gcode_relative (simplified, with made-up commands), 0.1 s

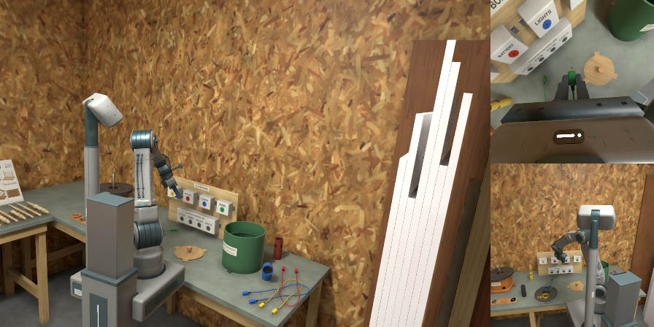R 518 138 284, 34 -35 -87, -73 -69 -1, 14. Base. Camera -1052 -821 892, 91 34 -22, 37 -93 8

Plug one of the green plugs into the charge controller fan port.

G91 G1 X9.7 Y2.7 Z-21.6 A-0.5 B-0.2 C4.6 S0.5
